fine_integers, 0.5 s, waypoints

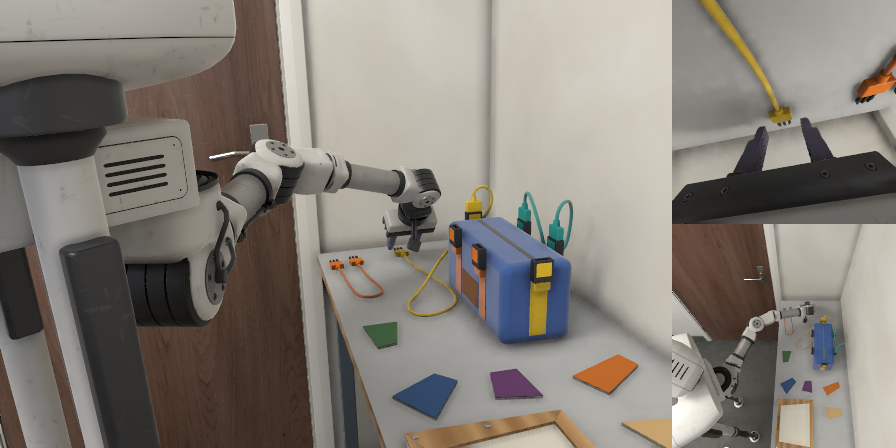R 956 314 34, 34 58 -74, -86 51 1, 46. Base. Camera 1 -567 467, 62 73 -28, 75 -66 -6
95554,31351,3405,-12182,21373,4825,4564,0,0,0

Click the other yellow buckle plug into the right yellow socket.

95540,31330,1823,-12195,21329,4713,4564,3,-9,-3
